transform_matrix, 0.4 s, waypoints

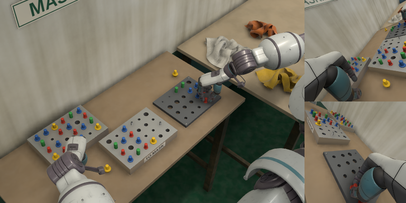R 662 -71 857, 4 4 -100, 75 66 6, 0, tips 22 43 154, 24 72 156, 9 54 89. L 648 566 944, 20 -12 -97, -84 49 -23, 11, tips 21 -36 153, 23 -80 155, 9 -54 93. Base. Camera -91 840 2031, 54 -43 -72, -61 -79 1
right matrix: -0.660 0.750 0.040 0.662 0.751 0.659 0.041 -0.071 0.004 0.057 -0.998 0.857; gripper: 0.000; thumb: 0.022 0.043 0.154; index: 0.024 0.072 0.156; middle: 0.009 0.054 0.089
left matrix: -0.503 -0.840 0.203 0.648 -0.864 0.490 -0.116 0.566 -0.002 -0.233 -0.972 0.944; gripper: 0.011; thumb: 0.021 -0.036 0.153; index: 0.023 -0.080 0.155; middle: 0.009 -0.054 0.093
base: 0.000 0.000 0.000

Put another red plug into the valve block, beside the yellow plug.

right matrix: -0.660 0.750 0.040 0.662 0.751 0.659 0.041 -0.071 0.004 0.057 -0.998 0.865; thumb: 0.022 0.048 0.152; index: 0.024 0.067 0.154; middle: 0.009 0.054 0.084
left index: 0.023 -0.080 0.154; middle: 0.008 -0.054 0.093
